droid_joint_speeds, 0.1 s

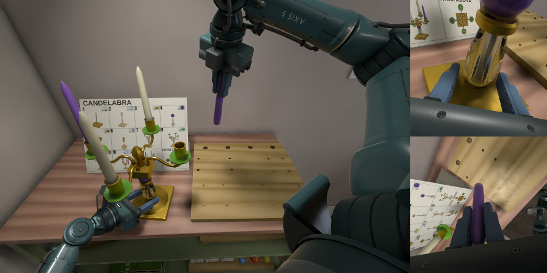R joints 123 65 -96 107 -83 104 120, 434 -337 382, 22 -12 -97, -96 -21 -19, 16. L joints 27 8 -43 74 83 -39 114, 502 -107 44, 28 -90 -33, -96 -29 0, 54. Torso joints 486. Base. Head -35 37. Camera 99 -50 568, 65 -46 -61, -58 -81 0

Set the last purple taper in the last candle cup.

[0.26, -0.65, -0.16, -0.30, 0.64, 0.00, 0.48, 1.00, 0.00, 0.01, 0.00, 0.02, -0.02, 0.00, 0.03, 0.51, -0.005, 0.000, 0.000, 0.00, 0.00, 0.00]
